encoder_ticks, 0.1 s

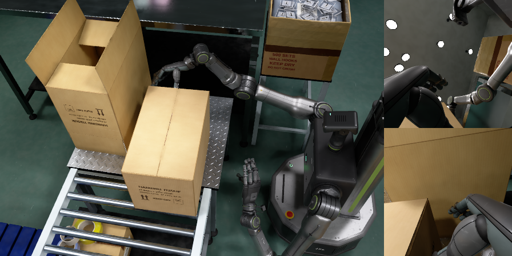R joints 103 23 41 33 -87 48, 881 -104 871, 23 63 -74, 96 -29 6, 110, tips 28 -4 149, 25 124 148, 5 125 149, -15 125 145, -33 123 122. L joints 15 29 138 -52 27 99, 452 137 632, 51 -85 11, 38 11 -92, 114, tips 18 13 147, 25 -124 148, 5 -125 149, -15 -125 145, -33 -123 122. Torso joints 97. Camera 464 1088 2172, 15 -59 -79, -98 -19 -4
3219,2314,2516,2424,1061,2600,110,28,-4,149,25,124,148,5,125,149,-15,125,145,-33,123,122,2224,2377,3615,1462,2354,3175,114,18,13,147,25,-124,148,5,-125,149,-15,-125,145,-33,-123,122,97

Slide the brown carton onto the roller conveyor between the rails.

3223,2247,2541,2360,1078,2666,114,33,-9,148,25,124,148,5,125,149,-15,125,145,-33,123,122,2336,2511,3598,1374,2335,3298,114,18,13,147,25,-124,148,5,-124,149,-15,-125,145,-33,-123,122,97
